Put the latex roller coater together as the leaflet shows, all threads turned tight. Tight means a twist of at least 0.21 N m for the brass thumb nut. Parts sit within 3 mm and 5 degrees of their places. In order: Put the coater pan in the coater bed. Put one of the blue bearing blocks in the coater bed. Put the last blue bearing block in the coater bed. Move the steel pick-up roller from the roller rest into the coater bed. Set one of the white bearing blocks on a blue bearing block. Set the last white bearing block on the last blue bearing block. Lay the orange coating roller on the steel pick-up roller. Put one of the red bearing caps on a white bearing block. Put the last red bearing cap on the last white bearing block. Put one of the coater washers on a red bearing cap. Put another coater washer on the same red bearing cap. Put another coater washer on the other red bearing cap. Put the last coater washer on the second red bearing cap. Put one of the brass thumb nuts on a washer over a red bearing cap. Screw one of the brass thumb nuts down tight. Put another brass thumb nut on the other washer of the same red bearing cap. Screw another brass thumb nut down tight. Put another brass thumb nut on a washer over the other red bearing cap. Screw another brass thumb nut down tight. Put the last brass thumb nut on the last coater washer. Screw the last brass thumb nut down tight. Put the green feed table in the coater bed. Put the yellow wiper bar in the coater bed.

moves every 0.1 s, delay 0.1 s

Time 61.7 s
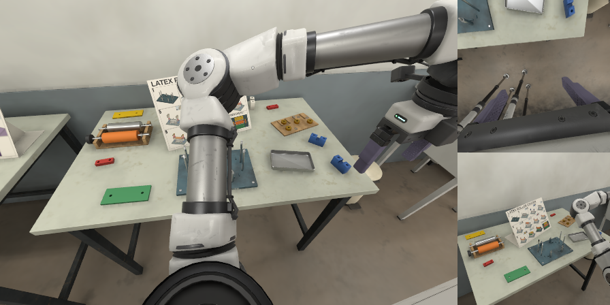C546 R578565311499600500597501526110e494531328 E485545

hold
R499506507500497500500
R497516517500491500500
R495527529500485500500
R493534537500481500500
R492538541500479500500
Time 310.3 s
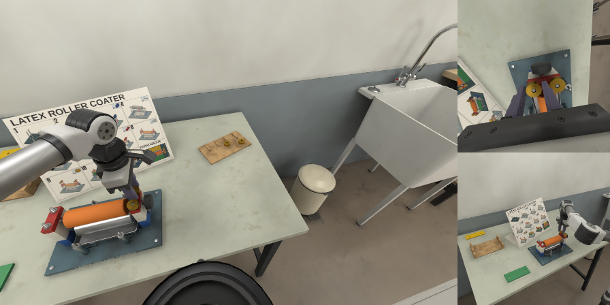C546 R434610323500600499546499411033e412545237 E485545

R500499500501444500500
R500500500500464500500e504489500
R500500500500485500500
hold
hold
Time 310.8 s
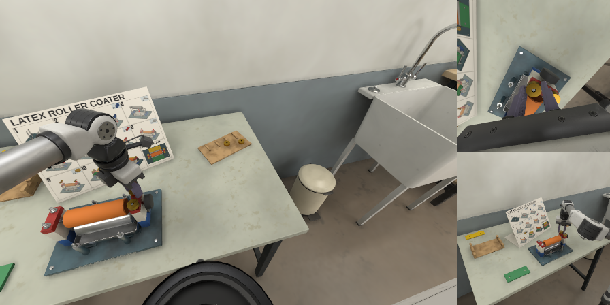C546 R434610323499600500585500448029e414539237 E485545

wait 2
R500500500500523500500
R500500500499546500500
R500500500499559500500
R500500500499560500500e492522501
R500500500499560500500
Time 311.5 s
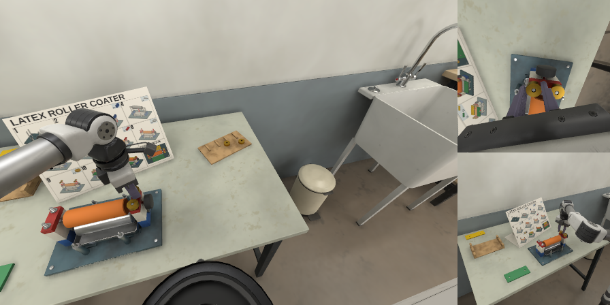C546 R434610323499600499549500413029e412544237 E485545

R500500499499559500500
R500500499499559500500
R500500499499560500500
R500500499499560500500e495520502
R500500499499560500500
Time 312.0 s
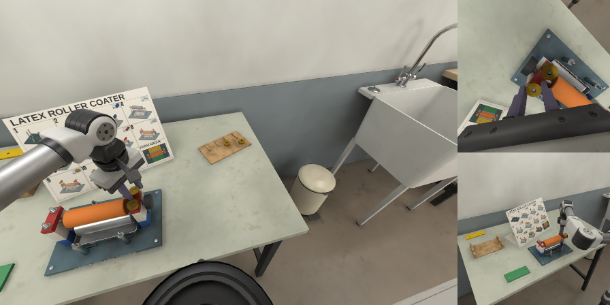C546 R434610324499600500440500420029e409556237 E485545

R500500499499560500500
R500501499499560500500
R500501499499559501500
R500501499499559501500
R500501499499560501500
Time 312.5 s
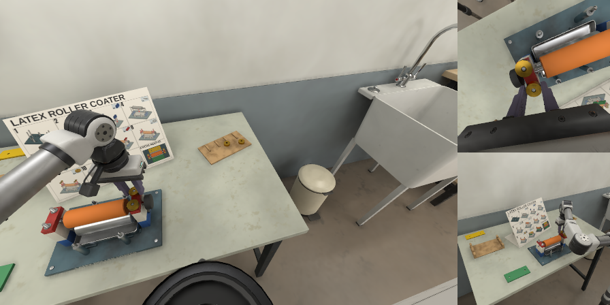C546 R434611324500600500401500511029e407563238 E485545

R500500499499560501500e500502503
R500500499499560501500e501494502
R500500499499560501500
R500501499499560501500
R500501500499558500500e499503500
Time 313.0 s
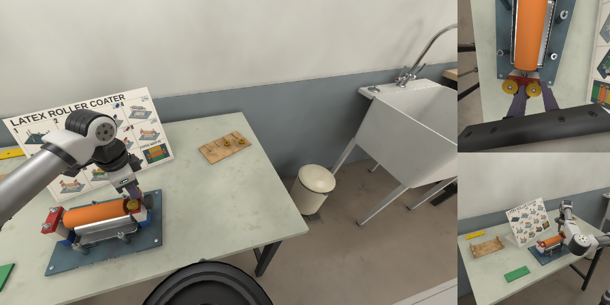C546 R434611324499600500459500591029e407565239 E485545

R501500499499544500500e501491498
R500500500500489500500e500501501
hold
hold
hold
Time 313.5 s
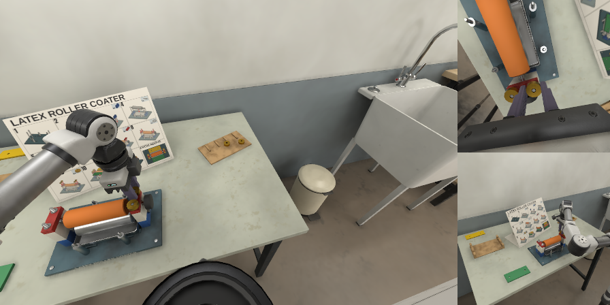C546 R434611324499600499480500598027e407566239 E485545

hold
R500500500500504500500
R500500500500508500500
R500500500500512500500
R500500500500513500500
R500500500500510500500
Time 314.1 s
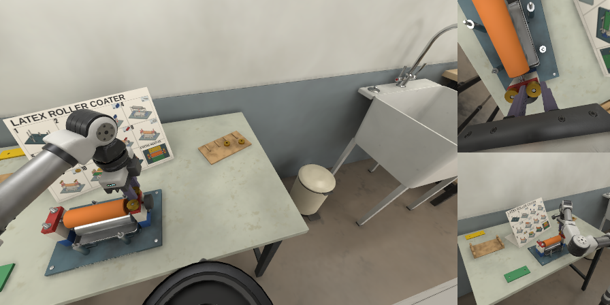C546 R434611324499600499489501599028e407566240 E485545

R500500500500507500500
R500500500500506500500
R500500500500506500500
R500500500500499500500
hold
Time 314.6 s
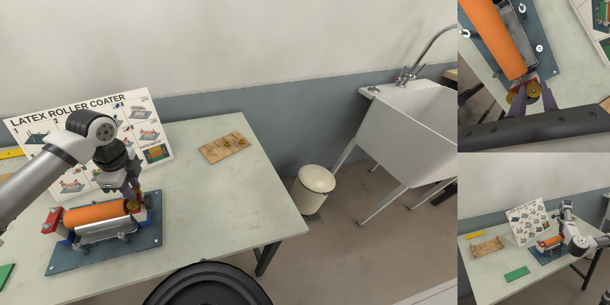C546 R434611324499600499498501600027e407566240 E485545

hold
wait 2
R500500500500499500510
R500500500500499500506
hold
hold
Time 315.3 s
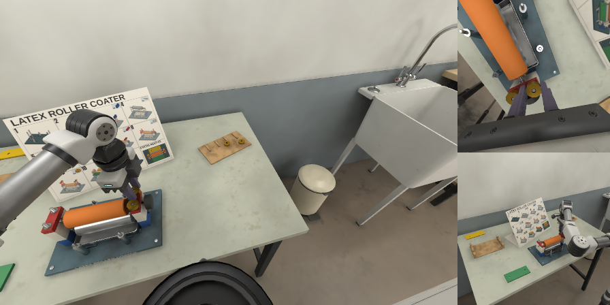C546 R434611324499600499496501600034e407566240 E485545

hold
hold
hold
R500499500
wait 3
R500494500500501500500e502486499
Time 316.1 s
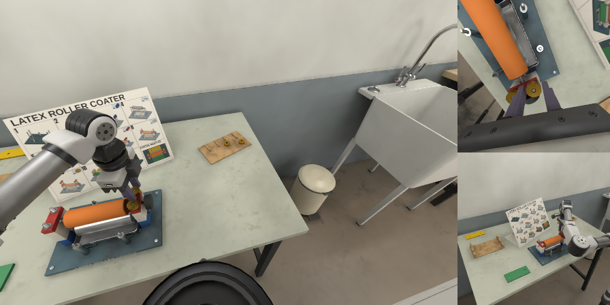C546 R434610324499600499495501600033e407566240 E485545

R501487501e503476498
R506481508e503475508
R514482517500499500505e501483521
R525493531500493500500e501486538
R533505541500486500500e502490550
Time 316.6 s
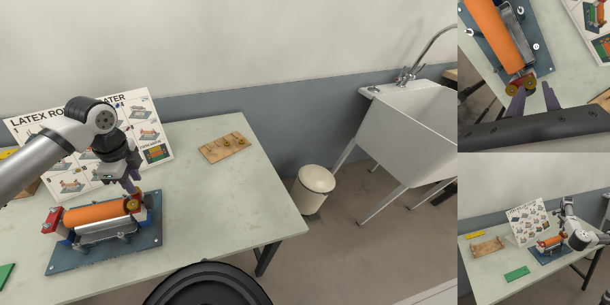C545 R437604328499600499495501600034e408556247 E485545

R537512546500484500500
R537514546501485499500
R537515545501486499500
R537515545501487500500
R538514546501487500500
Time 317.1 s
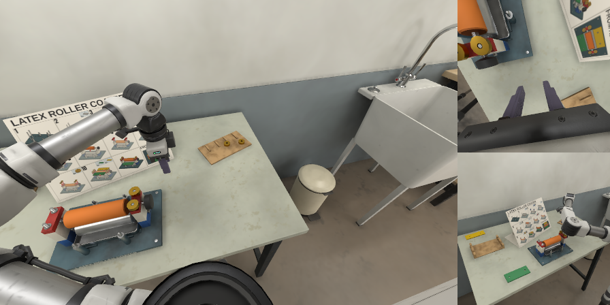C545 R456610351500600499469501595038e413555276 E485545

R537514546501487500500
R537515545501487500500
R537515545500487500500
R537515546500487500500
R536515546501487500500
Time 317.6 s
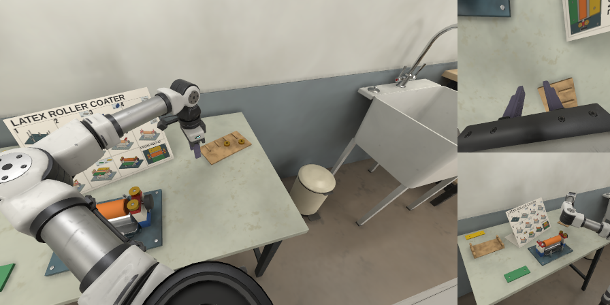C546 R475617374499600499448501585038e426557303 E485545

R536515545501487500500
R536515545501487499500
R536515544501487499500
R534514542501488500500
R527512534501490500500
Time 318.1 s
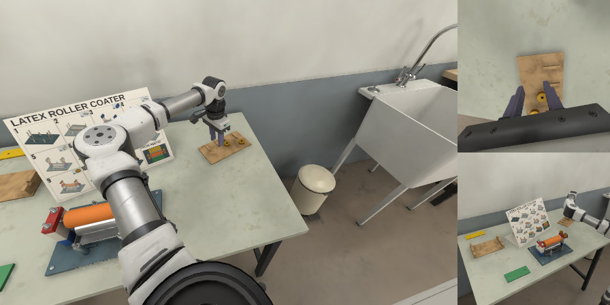C546 R493625396500600499430501571038e447562323 E485545

R519508525501493500500
R509504513501496500500
hold
hold
R499500500
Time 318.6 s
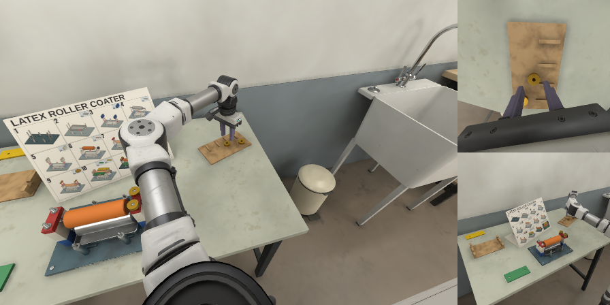C546 R500627405500600500424500565038e455564328 E485545

hold
R499507500
R498520499
R498527498500499500500
R499524499
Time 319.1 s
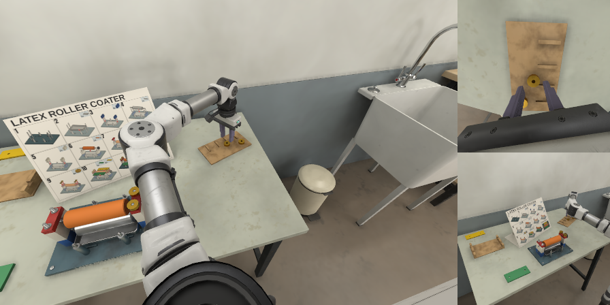C545 R500632405500600500424500565038e454567328 E485545

R500515500
R500507500
hold
R500500500
R500500500500500500478
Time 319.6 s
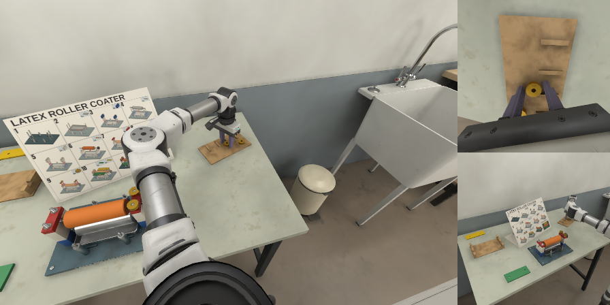C546 R499638405500600500423500564038e454569328 E485545

hold
hold
hold
hold
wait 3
R493491493
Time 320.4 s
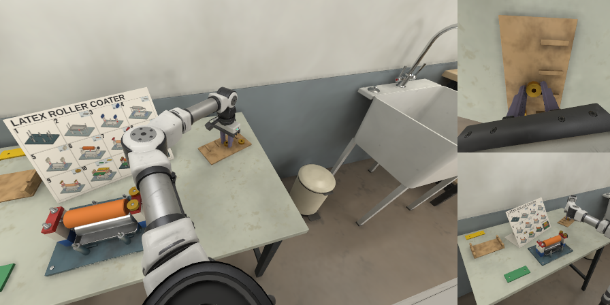C546 R499638405500600500423500564029e454569328 E485545

R485483486500498500500
R476481480500485500500
R473486475500471500500
R467489470500462500500
R462488465500460499500
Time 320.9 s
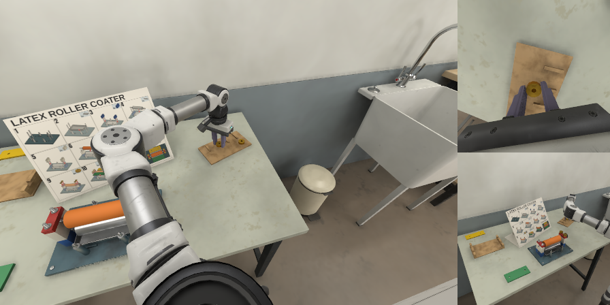C546 R488631394499600501406499535029e440563318 E485545

R459487462499460499500
R459487461499461499500
R459488462499462500500
R458488461500462500500
R457487461500462500500
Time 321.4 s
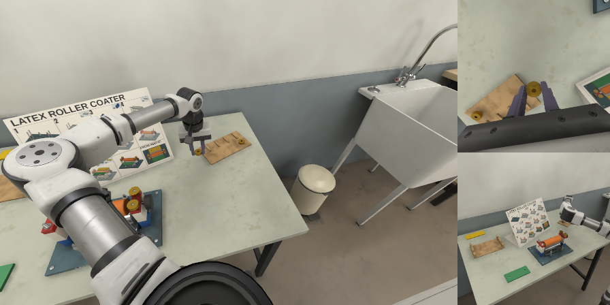C546 R467625375500600501405500468029e423555297 E485545

R458487461500462500500e477487452
R458488462499462500500
R458488462499462500500
R458487461500462500500
R458488461500462500500
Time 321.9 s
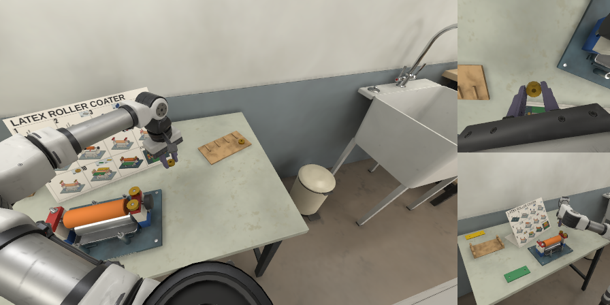C546 R446618355499600500446500416029e413547272 E485545

R458488461500462500500e492494450
R458488461499463499500e492503451
R458488461499463499500e496500452
R458487461500462500500e502491454
R458488461500462501500e502498455
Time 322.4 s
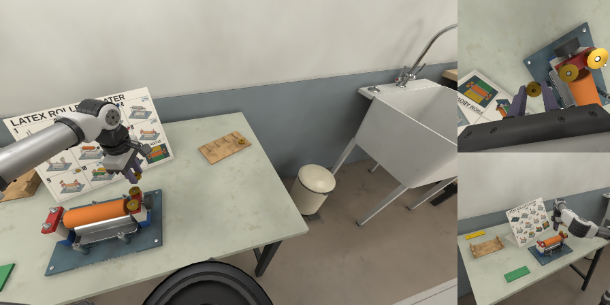C546 R425612335500600500509500400029e411545247 E485545

R458488461500462500500e501507457
R458489461499462499500e504503460
R458488461499462500500e509493463
R459487460499463500500
R459487461500463500500
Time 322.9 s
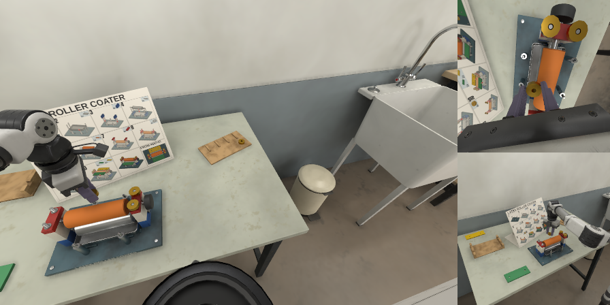C546 R403606315500600499569499428029e414544227 E485545

R460488463500464500500e509500472
R463490466500467500500e505508477
R471492473500474500500e504507483
R479494481499482500500e504500490
R490500490499490500500
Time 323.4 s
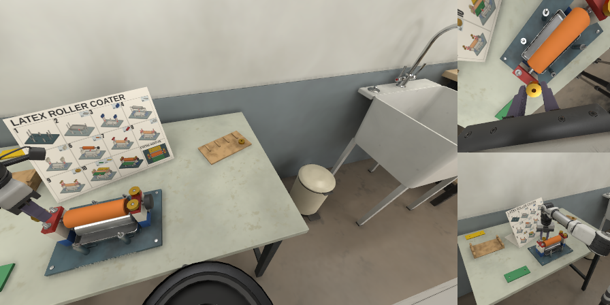C545 R387601300501600499596499471029e417545216 E485545

R497505496
R500507500
R500506501
R500505501
R500504500
